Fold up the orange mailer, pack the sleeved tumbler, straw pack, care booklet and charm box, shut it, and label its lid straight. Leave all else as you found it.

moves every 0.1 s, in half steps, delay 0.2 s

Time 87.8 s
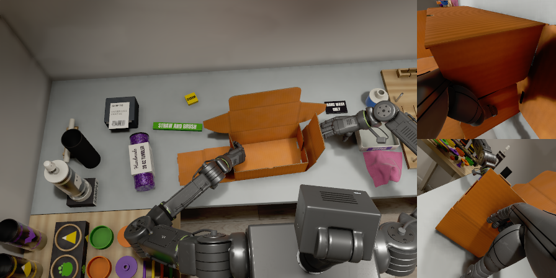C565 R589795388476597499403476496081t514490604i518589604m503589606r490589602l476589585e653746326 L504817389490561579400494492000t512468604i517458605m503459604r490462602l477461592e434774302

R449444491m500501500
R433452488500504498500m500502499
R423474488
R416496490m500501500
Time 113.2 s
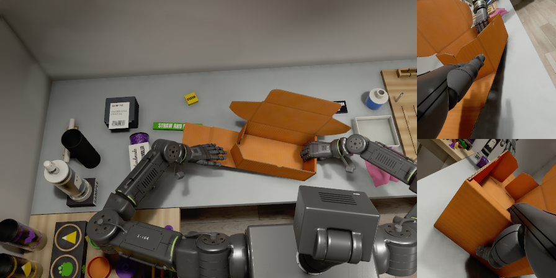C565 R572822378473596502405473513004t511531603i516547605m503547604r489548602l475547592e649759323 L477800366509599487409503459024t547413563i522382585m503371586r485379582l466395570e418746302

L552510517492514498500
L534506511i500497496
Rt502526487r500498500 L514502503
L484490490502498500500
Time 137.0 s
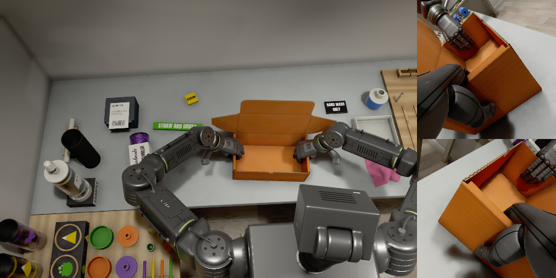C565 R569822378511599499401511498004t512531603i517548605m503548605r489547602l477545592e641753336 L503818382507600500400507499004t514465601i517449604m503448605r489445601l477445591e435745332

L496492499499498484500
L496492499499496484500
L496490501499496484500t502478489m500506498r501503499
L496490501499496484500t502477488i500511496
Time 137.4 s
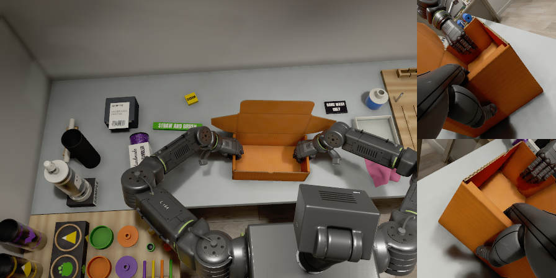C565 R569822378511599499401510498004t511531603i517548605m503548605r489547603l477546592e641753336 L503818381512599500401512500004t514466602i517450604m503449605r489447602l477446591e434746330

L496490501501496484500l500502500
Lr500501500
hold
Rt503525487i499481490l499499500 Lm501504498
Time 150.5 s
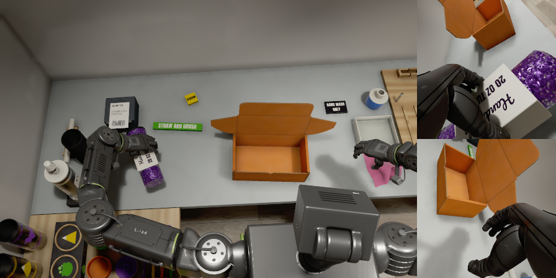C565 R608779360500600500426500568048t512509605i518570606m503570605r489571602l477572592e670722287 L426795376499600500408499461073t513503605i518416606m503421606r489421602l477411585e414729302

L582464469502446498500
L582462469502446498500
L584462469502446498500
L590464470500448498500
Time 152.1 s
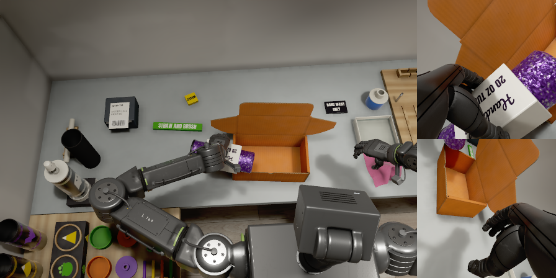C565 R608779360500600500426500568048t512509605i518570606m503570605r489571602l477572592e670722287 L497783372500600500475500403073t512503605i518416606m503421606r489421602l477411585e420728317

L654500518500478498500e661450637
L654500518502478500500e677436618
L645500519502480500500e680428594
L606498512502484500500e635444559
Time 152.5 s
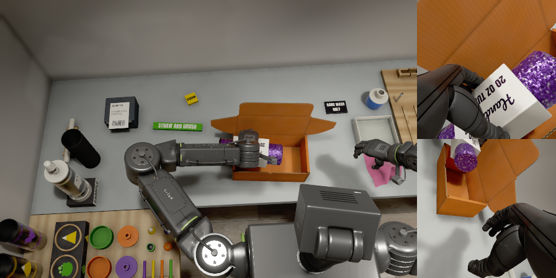C565 R608779360500600500426500568048t512509605i518570606m503570605r489571602l477572592e670721287 L518784376500600499486499401073t512503605i518416606m503421606r489421602l477411585e440727340

L560496507t499482501e580464529
hold
hold
hold
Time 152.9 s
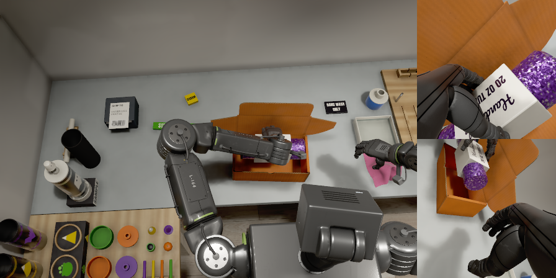C565 R608779360500600500426500568048t512509605i518570606m503570605r489571602l477572592e670722287 L538785379500600500495500400073t512503604i518416606m503421606r489421602l477411585e463718353

hold
hold
hold
hold
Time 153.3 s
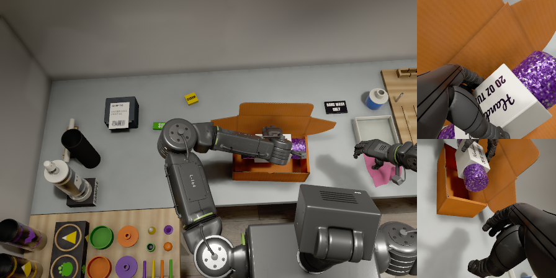C565 R608779360500600500426500568048t512509605i518570606m503570605r489571602l477572592e670722287 L538785379500600500496500400073t512503604i518416606m503421606r489421602l477411585e464717353

L495498497
hold
hold
hold
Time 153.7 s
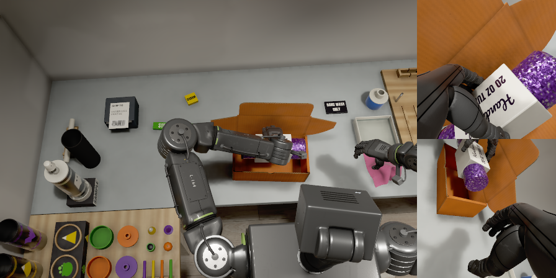C565 R608779360500600500426500568048t512509605i518570606m503570605r489571602l477572592e670721287 L538785379500600500496500400073t512503604i518416606m503421606r489421602l477411585e464717353

hold
L501514504e514496503
L502534511e523496505
L502554511e527498508
L500564508e529512508
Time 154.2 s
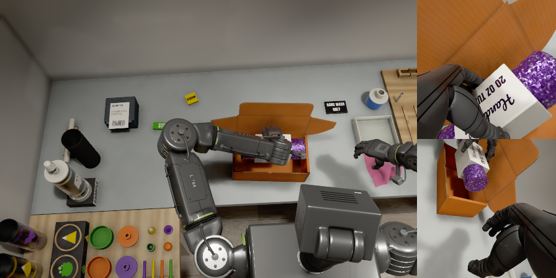C565 R608779360500600500426500568048t512509605i518570606m503570605r489571602l477572592e670722287 L538786379500600500495500400073t512503604i518416606m503421606r489421602l477411585e464717353

L500570502e521526509
Re501502504 L496572499
L497574497
L497574497
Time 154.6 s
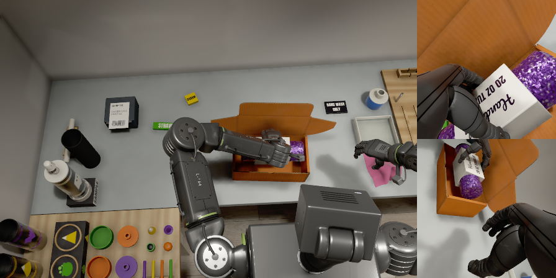C565 R608779360500600500426500568048t512509605i518570606m503570605r489571602l477572592e670722287 L538796381500600500496500400073t512503604i518416606m503421606r489421603l477411585e468718354

L498570498e514546503
L498566498502500500500e516546501
L498554498e514536501
L499540496e510528500
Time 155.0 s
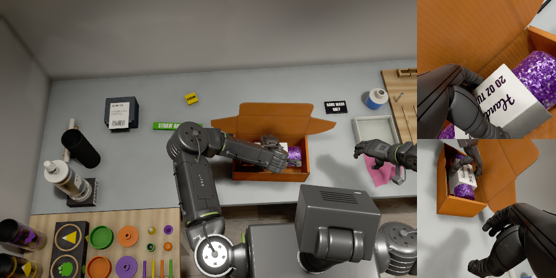C565 R608779360500600500426500568048t512509605i518570606m503570605r489571602l477572592e670722287 L538808381500600500496500400073t512503604i518416606m503421606r489421603l477411585e470726355

L498522498
hold
hold
hold
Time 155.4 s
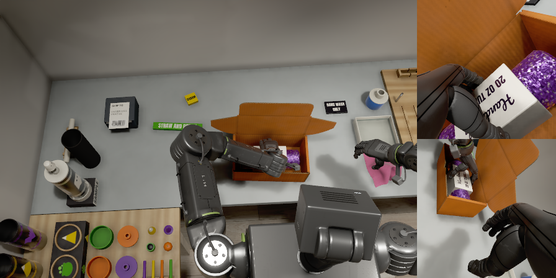C565 R608779360500600500426500568048t512509605i518570606m503570605r489571602l477572592e670722287 L538814381500600500495500400073t512504604i518416606m503421606r489421603l477411585e471731355

Lt500482501i499506501m501509500
hold
L498502498t500487501i499504501m501507500r500503500
Lt500496501i500501500m500503500r500501500
Lt500501500i501499500m500499500r500499500
Lt500501500i501499500m500499500r500499500l500498499
Lt500501501i500498500m500498500r500498500l500497498
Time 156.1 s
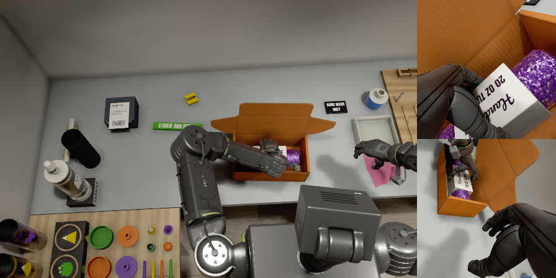C565 R608779360500600500426500568048t512509605i518570606m503570605r489571602l477572592e670722287 L538814381500600501495501400074t513505604i517416606m503420606r489420602l477411585e472731355

Lt500501500i500499499m500498500r500497500l500497498
Lt500503499i500496498m500494500r500494500l500497497
Li500495497m500493499r500494500
Lt500502500i500494497m500495500r500495500l500500499
Lt500501500i500493496m500498500l499501501
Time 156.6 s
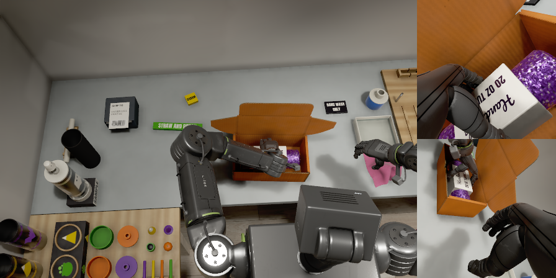C565 R608779360500600500426500568048t512509605i518570606m503570605r489571602l477572592e670722287 L538814381500600500495500400081t513509603i518412605m503415606r489415602l477407582e472731355

Li500494495l499502501
Lt500499501i500495497l499502501
Li500501500l500503502
Li500504503l500503502
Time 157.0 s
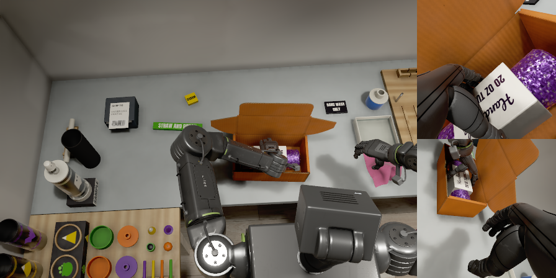C565 R608779360500600500426500568048t512509605i518570606m503570605r489571602l477572592e670722287 L538815380500600500495500400081t513511603i517407602m503412605r489411602l476410584e472732355

L498494500i500507504
L498472500t500498501i500505502l500501501
L498448500
Re500500502 L498426498e488450499
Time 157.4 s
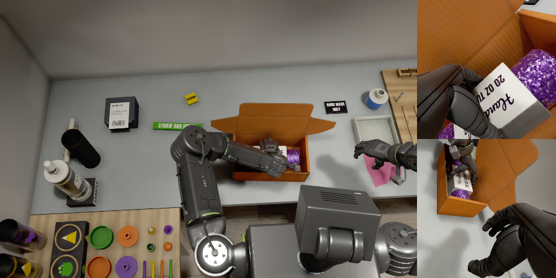C565 R608779360500600500426500568048t512509605i518570606m503570605r489571602l477572592e670722287 L538814380500600500495500400081t513510603i517411604m503412605r489411602l476413586e472732355

Re500500502 L497418497t500501500e486442499
L498412498t500501500e486438497
L498418498e489446496
L498438498e491460496
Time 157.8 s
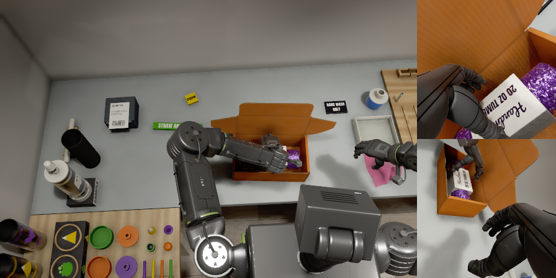C565 R608779360500600500426500568048t512509605i518570606m503570605r489571602l477572592e670722287 L538804381500600501496501400081t513509604i517412604m503412605r489411602l476413586e470726355

hold
hold
hold
hold
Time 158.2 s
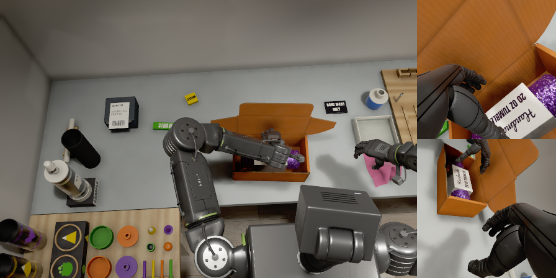C565 R608779360500600500426500568048t512509605i518570606m503570605r489571602l477572592e670722287 L538795380500600500495500400081t513510603i517412604m503412605r489411602l476413586e468718354

hold
L471492492t500494501i500502501m500505500r500505500l500504502
L441484487500502500500t500488501i500508501m500511500r500510500l500508504
L405482486t500488501i500510501m500511500r500511500l500508504e409478466
L380484489500504500500i500511500m500504500r500509500e390474452
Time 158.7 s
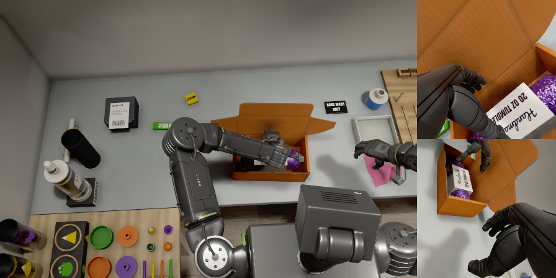C565 R608779360500600500426500568048t512509605i518570606m503570605r489571602l477572592e670722287 L537794380500600500495500400081t513507604i517413605m503415605r489414603l476415588e467718354

L363488489500504500500i500503500m500505500r500504500l500503501
L358490492500504500500t500498499i500503500r500502500l500502501
L357490492498504500500t500505499m500502500
R498498498 L357490492498504500500t500504499i500501500m500501500e366516390
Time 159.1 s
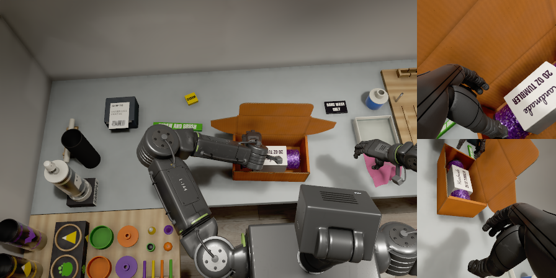C565 R608779360500600500426500568048t512509605i518570606m503570605r489571602l477572592e670722287 L519792379500600501493501400059t513496606i517424606m503424606r489424602l477423591e452715347

L355490491500504500500t500502500i500499500e369530374
L354490493500504500500t500492500i500503500m500502500e383530367
L354490493t500500499i500501500m500500499e401534362
L354492495500504502500t500498500
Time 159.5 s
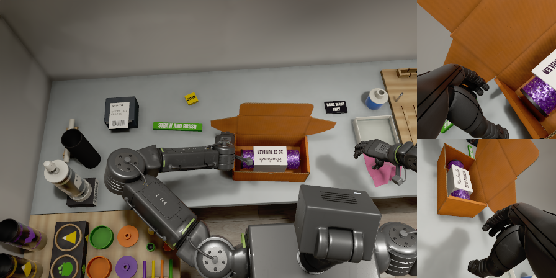C565 R608779360500600500426500568048t512509605i518570606m503570605r489571602l477572592e670722287 L497790377501600500491500400061t513499605i517425606m503426606r489425602l477423591e431716331

L356496504t500497500i500503500m500501500
L361502517t500499500i500499500m500500501
L378514545
L396528574502498500500m500499500
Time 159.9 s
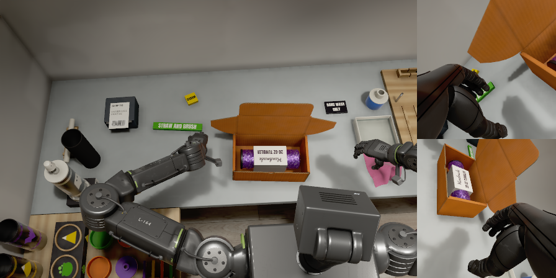C565 R608779360500600500426500568048t512509605i518570606m503570605r489571602l477572592e670722287 L474789377500600500489500401055t513494605i517428606m503426605r489425602l477423591e417720310

L418540599502496500500
L435546613
L445550621502494500500
L451550623502494502500
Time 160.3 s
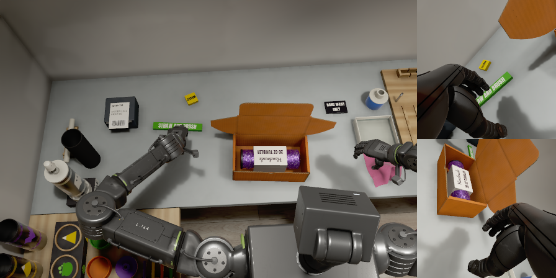C565 R608778360500600500426500568048t512509605i518570606m503570605r489571602l477572592e670722287 L458794388501600500490500401057t513495605i517426606m503426605r489425602l477423591e415722306

L453552625502494502500
L456548618502494502500
L471536588
L485518552
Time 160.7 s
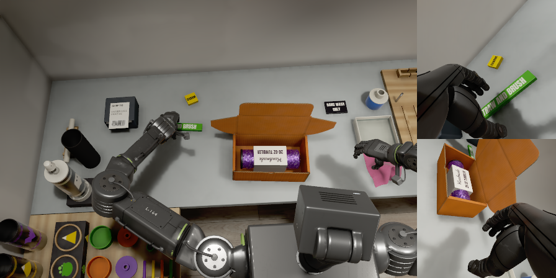C565 R608779360500600500426500568048t512509605i518570606m503570605r489571602l477572592e670722287 L450802407500600499492499400058t513495605i517426606m503426605r489425602l477423591e422723320

hold
hold
L502500500
hold
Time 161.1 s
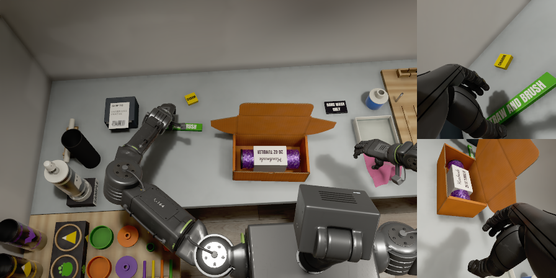C565 R608779360500600500426500568048t512509605i518570606m503570605r489571602l477572592e670722287 L446805416500600500494500400058t513495605i517426606m503426605r489425602l477423591e428726328

hold
L507528508
L511554515
L515576524
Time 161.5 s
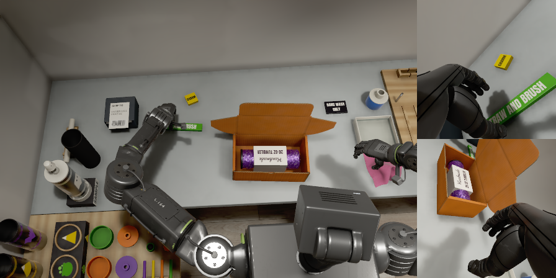C565 R608779360500600500426500568048t512509605i518570606m503570605r489571602l477572592e670722287 L447806416500600500494500400058t513495605i517426606m503426605r489425602l477423591e428726329

L519586527
L516584520
L510578510
L505564503
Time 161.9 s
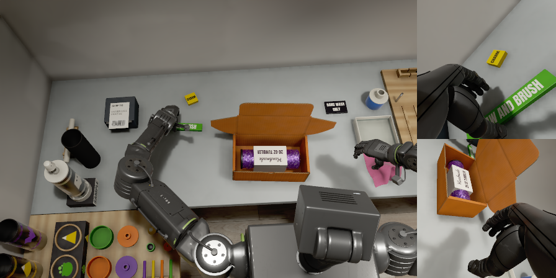C565 R608779360500600500426500568048t512509605i518570606m503570605r489571602l477572592e670722287 L449817420500600500494500400058t513495605i517426606m503426605r489425602l477423591e433732334

L502548500502502500500
L500530500
hold
hold
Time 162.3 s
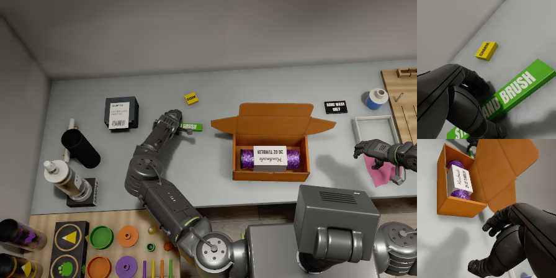C565 R608779360500600500426500568048t512509605i518570606m503570605r489571602l477572592e670722287 L450827421500600500494500400058t513495605i517426606m503426605r489425602l477423591e438740337

hold
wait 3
L501498496
hold
hold
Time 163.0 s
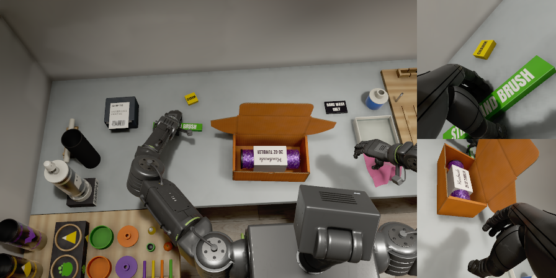C565 R608779360500600500426500568048t512509605i518570606m503570605r489571602l477572592e670722287 L450828421500600500493500400058t513495605i517426606m503426605r489425602l477423591e439742337

hold
Lt500498500i500501500m500503500r500502500l500503501
Lt500496500i500503500m500505500r500504500l500505501
Lt500496500m500505500r500504500l500505500
Lt500496500i500504500m500505500r500505500l500503500
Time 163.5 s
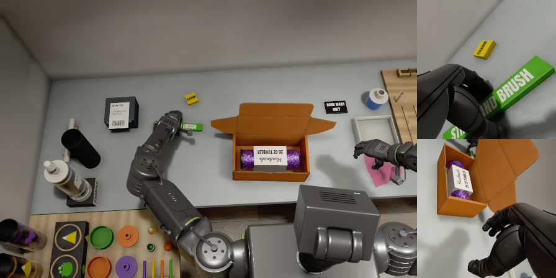C565 R608779360500600500426500568048t512509605i518570606m503570605r489571602l477572592e670722287 L450828421500600500493500400056t513495605i517426606m503427605r489426602l477425592e439741337

Lt500496500i500504500m500505500r500505500l500503500
Lt500496500i500504500m500505500r500505500l500504500
Lt500496500i501504500m500505500r500505500
Lt500496500i501505500m500505500r500505500l500503500
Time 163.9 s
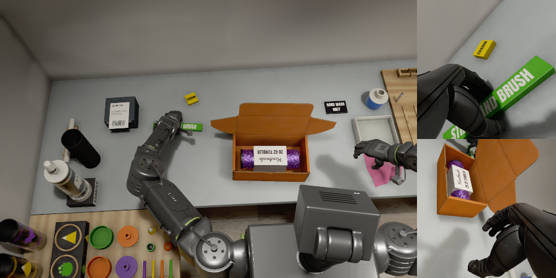C565 R608779360500600500426500568048t512509605i518570606m503570605r489571602l477572592e670722287 L450828421500600500493500400045t513490605i517431606m503434605r489432602l477431592e439741337

Lt500496500i500505500m500505500r500506500l500504500
Lt500496500i500506500m500505500r500506500l500504500
Lt500496500i500506500m500505500r500506500l500504500
Lt500495500i500506500m500505500r500506500l500504500
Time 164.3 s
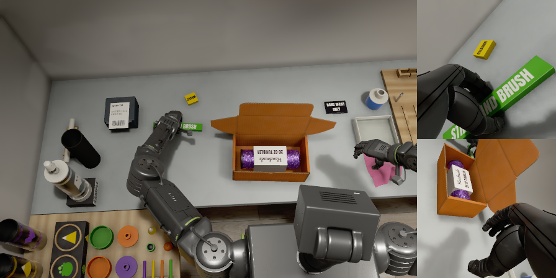C565 R608779360500600500426500568048t512509605i518570606m503570605r489571602l477572592e670722287 L450828421500600500493500400034t513485605i518437606m503440605r489439602l477436592e439741337

Lt500495500i500506500m500505500r500506500l500504500
Lt500500499i500506500m500500499r500501500l500504500
Lt500497499i500502499m500501499r500502499l500506500
Lt500491498i500503499m500502499r500502499l500507500
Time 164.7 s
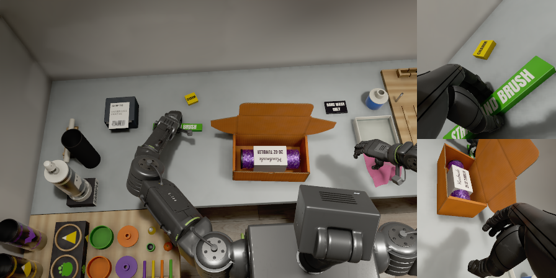C565 R608779360500600500426500568048t512509605i518570606m503570605r489571602l477572592e670722287 L450828421500600500493500400027t513483605i518443606m503444606r489445603l477441592e439741337

Lt500486498i500504499m500504500
Lt500485497i500506498m500504499
Li499507498
Lm500505498l500501500
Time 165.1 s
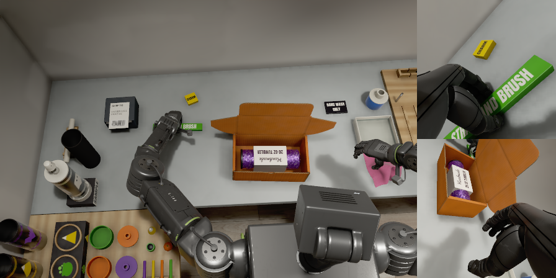C565 R608779360500600500426500568048t512509605i518570606m503570605r489571602l477572592e670722287 L450828421500600500493500400026t513482604i518444606m503444606r489445602l477448592e439741337

hold
Lr501502499
hold
hold
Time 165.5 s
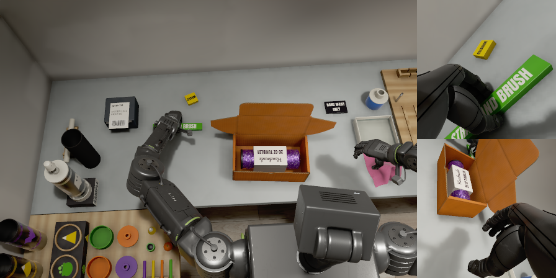C565 R608779360500600500426500568048t512509605i518570606m503570605r489571602l477572592e670722287 L450828421500600500493500400025t513482604i517444605m503445605r489445602l477449592e439741337

L500466498e493474503
L500432498
L500404498
L503396488
L507408457
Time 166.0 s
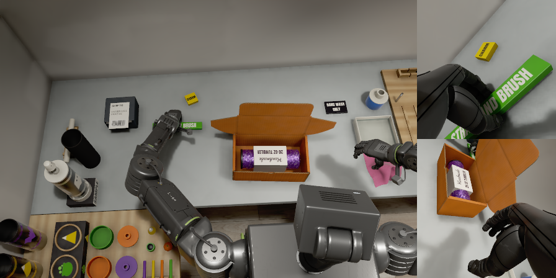C565 R608779360500600500426500568048t512509605i518570606m503570605r489571602l477572592e670722287 L450825421500600500493500400025t513482604i517444605m503445605r490445602l477449592e438739337

L514424417
L518438385498498498500
L522444370t499487497r500501500e425466402
L524446366500498498500
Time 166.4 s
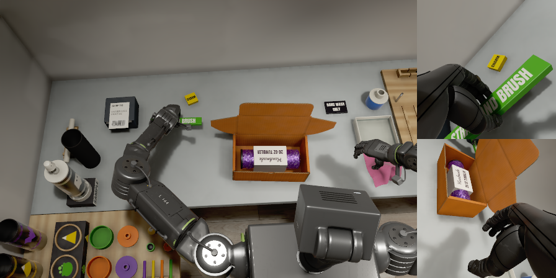C565 R608779360500600500426500568048t512509605i518570606m503570605r489571602l477572592e670722287 L451811417499600500493500400025t513482604i517444605m503445605r490445602l477449592e430729331

L529448365
L539452367
L553454376
L579464396502502498500
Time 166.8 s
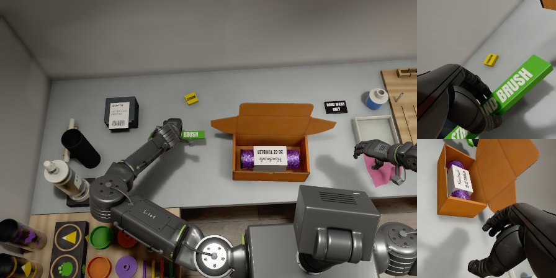C565 R608779360500600500426500568048t512509605i518570606m503570605r489571602l477572592e670722287 L454802397500600501494501400025t513482604i517444605m503445605r490445602l477449592e419725315

L605474422504502499500
L627486451507504497500e519500547
L638496474509504498500
L644500488509506498500
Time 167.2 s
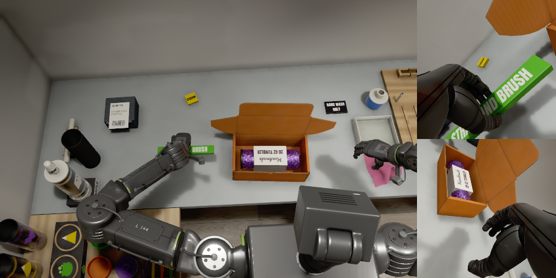C565 R608778360500600500426500568048t512509605i518570606m503570605r489571602l477572592e670722287 L465796380500600502494502400025t513482604i517444605m503445605r490445602l477449592e415725305

L645504492511506498500
L644502494511506498500e574522612
L644502496511506498500e586522613
L646502496511506498500e597528609
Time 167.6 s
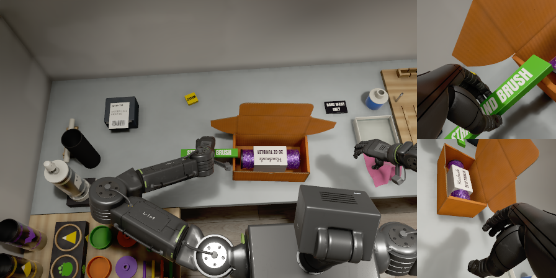C565 R608779360500600500426500568048t512509605i518570606m503570605r489571602l477572592e670722287 L486796378500600507492507401025t513482604i517444605m503445605r490445602l477449592e421726318

L646504496511506498500e607530603
L646504496511506496500e615530594
L644504496509506496500
L644502496509506496500e631520577
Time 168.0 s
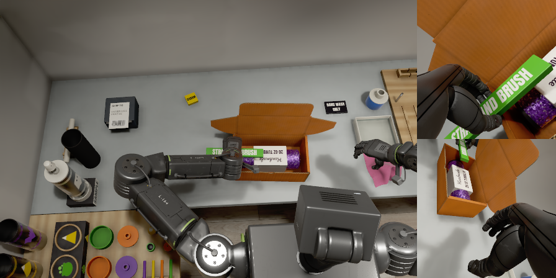C565 R608779360500600500426500568048t512509605i518570606m503570605r489571602l477572592e670722287 L508796378501599512489512401025t513482604i517444605m503445605r490445602l477449592e435730335

L636502494509504498500e638500570
L601500495e610486552
L558500496506502499500e569486529
hold
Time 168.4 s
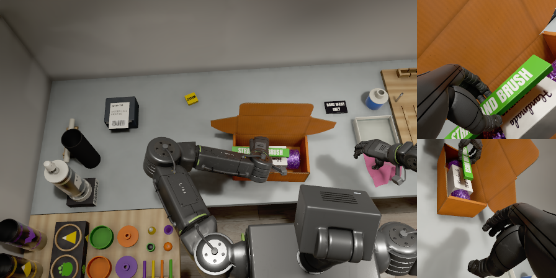C565 R608779360500600500426500568048t512509605i518570606m503570605r489571602l477572592e670722287 L531797379503599517486517402025t513482604i517444605m503445605r490445602l477449592e454734349

hold
hold
hold
hold
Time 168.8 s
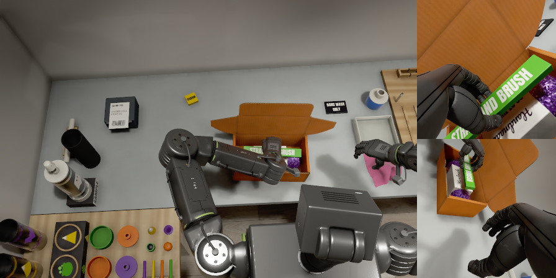C565 R608779360500600500426500568048t512509605i518570606m503570605r489571602l477572592e670722287 L538798379503598519486519403025t513482604i517444605m503445605r490445602l477449592e462732352

hold
L496498499
Li501507499m501506498r499501500
hold
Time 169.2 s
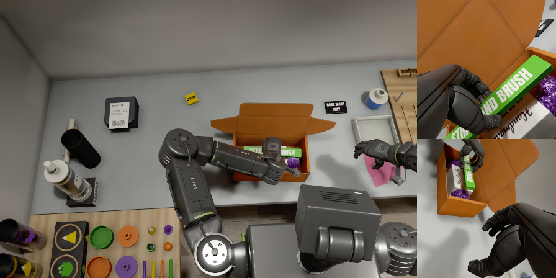C565 R608779360500600500426500568048t512509605i518570606m503570605r489571602l477572592e670722287 L538798379503598519485519403025t513482604i517444605m503445605r490445602l477449592e463732352

hold
hold
L499504516
L499510533
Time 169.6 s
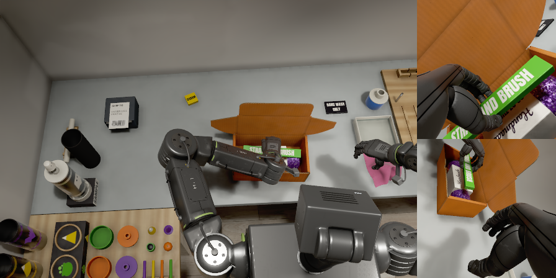C565 R608779360500600500426500568048t512509605i518570606m503570605r489571602l477572592e670722287 L538797379503598519485519403025t513482604i518444606m504445605r489444603l477449592e462732352

L500518547
L502524549
L500534537e510514502
L500544520
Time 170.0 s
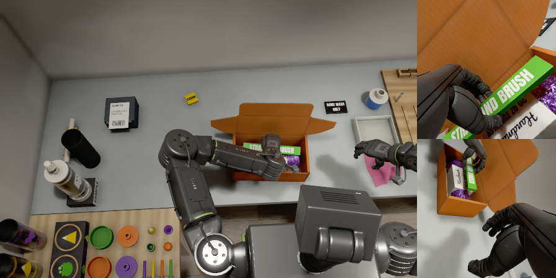C565 R608779360500600500426500568048t512509605i518570606m503570605r489571602l477572592e670722287 L538799383503598519485519403025t513482604i518444606m504445605r489444603l477449592e462732352

L499542506
L498536500
hold
hold
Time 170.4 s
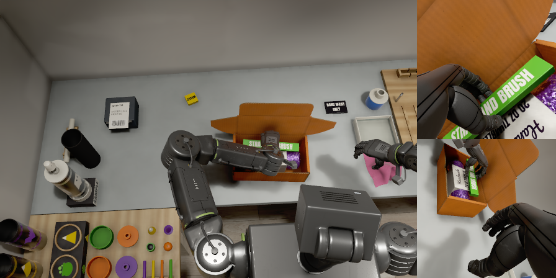C565 R608779360500600500426500568048t512509605i518570606m503570605r489571602l477572592e670722287 L538805387503598519485519403025t513482604i518444606m504445605r489444603l477449592e464735352

hold
hold
L498500500t500490498i499505498m500504498
Lt500497500i500502500m500502500r500501500
Lt500501500i500499500m500499500r500499500l500499500
